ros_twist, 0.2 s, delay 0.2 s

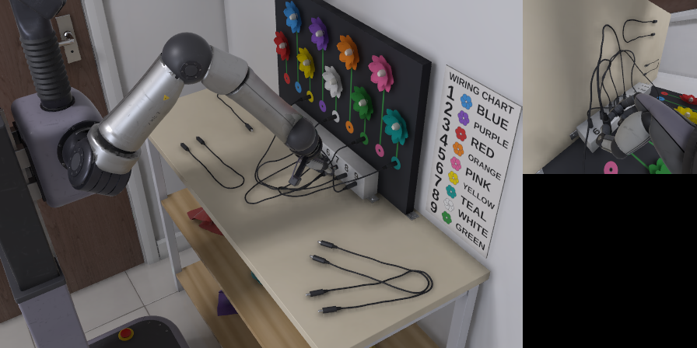R 554 -233 116, 63 -29 -72, 0 93 -37, 3, tips 15 27 90, 15 47 92, 6 38 53, -8 36 47. Base. Camera -105 -1169 1013, 36 70 -62, 86 -50 -6

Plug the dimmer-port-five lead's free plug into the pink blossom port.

twist: {linear: {x: 0.071, y: -0.003, z: -0.011}, angular: {x: 0.00, y: 0.00, z: 0.00}}
gripper: {position: 0.000}
thumb: {thumb_x: 0.000, thumb_y: 0.012, thumb_z: -0.005}
index: {index_x: 0.003, index_y: -0.011, index_z: -0.008}
middle: {middle_x: 0.000, middle_y: 0.000, middle_z: 0.000}
ring: {ring_x: 0.000, ring_y: 0.000, ring_z: 0.000}
cmd_vel: {linear: {x: 0.000, y: 0.000}, angular: {z: 0.00}}
